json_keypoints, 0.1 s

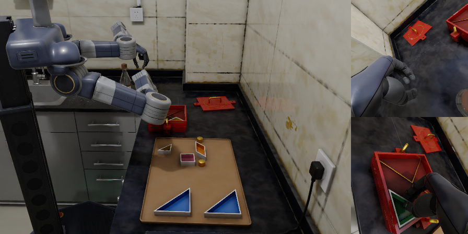R 470 -13 59, -8 -3 -100, 95 30 -8, 0, tips 15 41 124, 24 54 125, 6 54 125, -11 42 56, -22 42 51. L 514 381 201, 0 0 -100, -90 43 0, 18, tips 15 -31 124, 23 -64 126, 6 -64 125, -10 -40 66, -21 -39 60. Base. Camera 26 -1188 684, 37 81 -45, 91 -41 0
{"right": {"points": [479.2, -8.9, 178.3, 460.4, -16.0, 59.5, 479.4, -10.0, 57.9], "thumb": [14.6, 40.7, 124.1], "index": [23.6, 53.5, 125.3], "middle": [6.1, 54.3, 124.9], "ring": [-10.5, 42.4, 56.0], "little": [-22.2, 42.4, 50.9]}, "left": {"points": [514.4, 380.8, 321.4, 497.1, 388.9, 201.4, 531.4, 372.5, 201.4], "thumb": [14.8, -30.6, 124.3], "index": [23.4, -63.6, 125.6], "middle": [5.8, -63.5, 125.2], "ring": [-10.0, -40.1, 66.2], "little": [-21.1, -38.8, 59.6]}, "base": [0.0, 0.0, 0.000]}

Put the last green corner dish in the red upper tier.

{"right": {"points": [479.4, -8.8, 175.6, 460.6, -15.8, 56.8, 479.6, -9.8, 55.2], "thumb": [16.8, 55.9, 118.4], "index": [21.8, 45.6, 122.2], "middle": [5.7, 48.1, 122.0], "ring": [-10.7, 42.6, 55.9], "little": [-21.6, 41.9, 51.1]}, "left": {"points": [514.3, 380.9, 321.3, 496.9, 389.1, 201.3, 531.4, 372.6, 201.3], "thumb": [14.8, -30.7, 124.4], "index": [23.4, -64.1, 125.6], "middle": [5.8, -63.7, 125.2], "little": [-20.9, -38.7, 59.6]}}
